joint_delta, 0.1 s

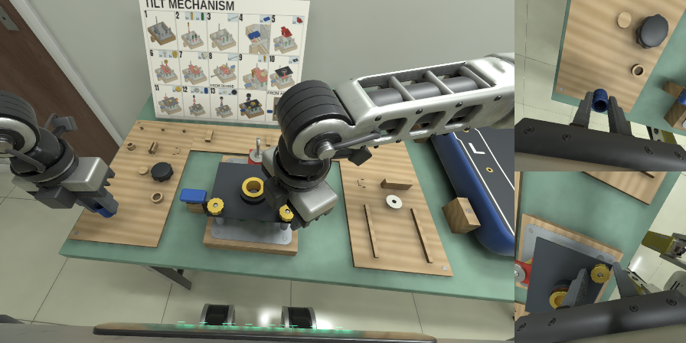R joints 84 25 -95 127 -99 88 161, 283 -47 100, 0 0 -100, -85 -52 0, 42. L joints 100 81 -118 133 -101 75 -126, 298 303 73, 0 0 -100, 3 -100 0, 25. Torso joints 410. Base. Head 2 55. Camera 112 2 464, 57 2 -82, 3 -100 0

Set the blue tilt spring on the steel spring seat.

R503501504501506502499500 L500480502498504498517475 T502 E501500
